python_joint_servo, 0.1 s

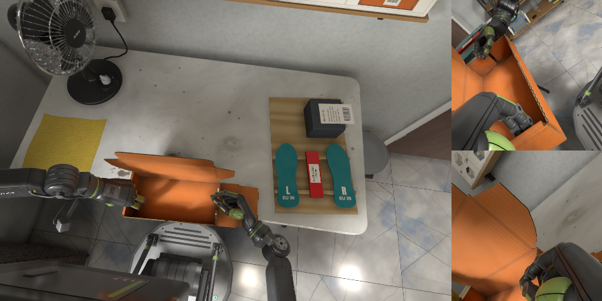R joints -28 25 -4 93 129 -51 -33, 274 -144 53, -1 100 -10, 100 1 -3, 0, tips 18 61 117, 20 67 124, 6 45 63, -10 43 56, -22 42 51. L joints 42 57 -91 123 -121 38 158, 243 117 33, -2 2 -100, -5 100 2, 26, tips 16 -23 125, 24 -63 124, 6 -63 124, -9 -41 56, -22 -40 52. Torso joints 455. Base. Camera 173 -187 809, 35 4 -94, 14 -99 1
right.servo_j([-0.492, 0.444, -0.063, 1.616, 2.258, -0.892, -0.578])
right.gripper.move(0.000)
right.move_thumb(0.018, 0.061, 0.117)
right.move_index(0.020, 0.067, 0.124)
right.move_middle(0.006, 0.045, 0.063)
right.move_ring(-0.010, 0.043, 0.056)
right.move_little(-0.022, 0.042, 0.051)
left.servo_j([0.738, 1.003, -1.582, 2.146, -2.114, 0.657, 2.759])
left.gripper.move(0.026)
left.move_thumb(0.016, -0.023, 0.125)
left.move_index(0.024, -0.063, 0.124)
left.move_middle(0.006, -0.063, 0.124)
left.move_ring(-0.009, -0.041, 0.056)
left.move_little(-0.022, -0.040, 0.052)
torso.move(0.455)
base.move(0.000, 0.000, 0.000)

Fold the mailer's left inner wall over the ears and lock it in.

right.servo_j([-0.486, 0.444, -0.076, 1.588, 2.253, -0.889, -0.562])
right.move_thumb(0.017, 0.062, 0.116)
right.move_index(0.017, 0.059, 0.122)
right.move_middle(0.006, 0.044, 0.063)
right.move_little(-0.021, 0.041, 0.051)
left.servo_j([0.739, 1.002, -1.583, 2.139, -2.099, 0.651, 2.751])
left.gripper.move(0.028)
left.move_thumb(0.015, -0.025, 0.125)
left.move_index(0.024, -0.066, 0.125)
left.move_middle(0.006, -0.067, 0.125)
left.move_ring(-0.010, -0.040, 0.068)
left.move_little(-0.021, -0.039, 0.058)
